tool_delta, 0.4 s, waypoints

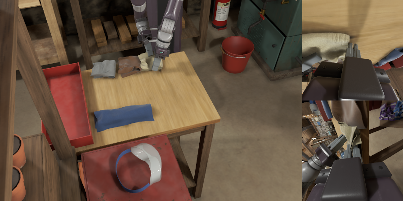R -33 1049 1291, 22 43 -88, -11 90 42, 8. L -9 1051 1188, -29 92 -27, 7 -26 -96, 4. Base. Camera 1874, -2 74 68, 100 3 0

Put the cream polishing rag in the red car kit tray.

R500505500500500500496 L500500500500500500503 B500500500
